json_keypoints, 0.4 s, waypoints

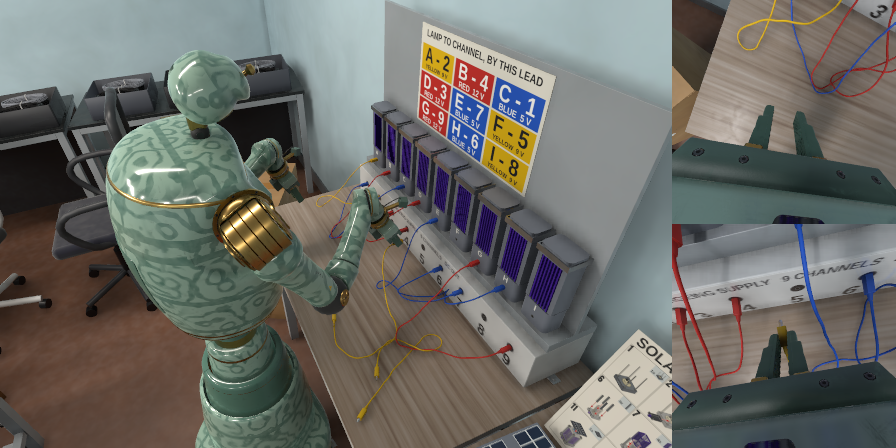R 526 -58 111, 49 -6 -87, -10 -99 1, 11. L 365 276 156, 38 0 -93, 0 -100 0, 28. Base. Camera -108 -829 981, 38 68 -63, 85 -53 -6
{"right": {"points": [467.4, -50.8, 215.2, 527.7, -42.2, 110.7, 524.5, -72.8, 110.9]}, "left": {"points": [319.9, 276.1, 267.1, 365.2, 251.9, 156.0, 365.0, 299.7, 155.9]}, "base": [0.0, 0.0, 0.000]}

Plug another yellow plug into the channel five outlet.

{"right": {"points": [499.0, -72.5, 188.4, 560.1, -70.0, 84.4, 555.9, -95.1, 84.4]}, "left": {"points": [319.9, 276.0, 267.0, 365.0, 251.2, 155.9, 365.3, 299.0, 155.7]}, "base": [0.3, -0.1, 0.001]}
